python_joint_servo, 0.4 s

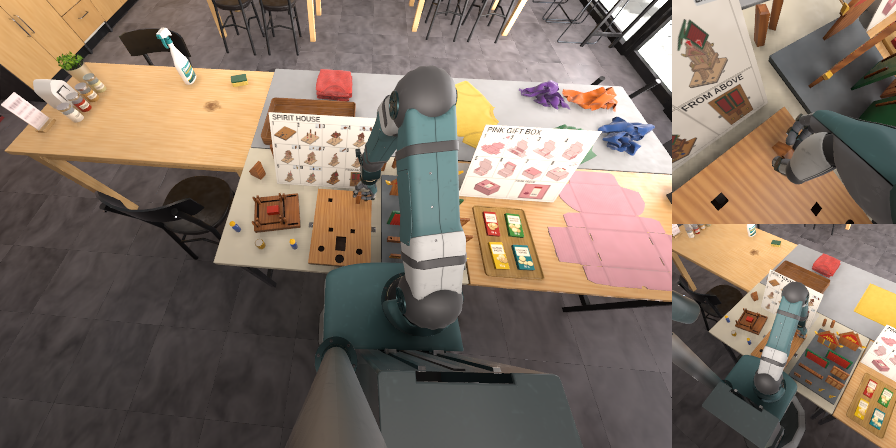R joints -9 48 112 20 93, 502 103 56, -6 60 -80, 9 -79 -60, 11, tips 17 44 121, 23 70 97, 5 72 103. Torso joints 726. Base. Head 1 65. Camera 0 174 856, 42 1 -91, 2 -100 0
arm.servo_j([-0.155, 0.836, 1.949, 0.357, 1.618])
arm.gripper.move(0.011)
arm.move_thumb(0.017, 0.044, 0.121)
arm.move_index(0.023, 0.070, 0.097)
arm.move_middle(0.005, 0.072, 0.103)
torso.move(0.726)
base.move(0.000, 0.000, 0.000)
head.move(0.021, 1.137)

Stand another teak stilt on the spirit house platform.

arm.servo_j([-0.156, 0.839, 1.948, 0.355, 1.619])
arm.gripper.move(0.034)
arm.move_thumb(0.016, 0.022, 0.124)
arm.move_middle(0.005, 0.073, 0.103)
